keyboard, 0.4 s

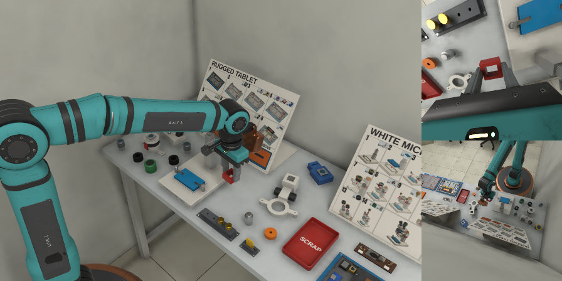R 40 834 878, 0 100 0, -64 0 77, 41. Base. Camera 934, -2 62 78, 100 3 0

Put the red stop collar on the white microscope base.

> a21 r74 w34 q2 x5
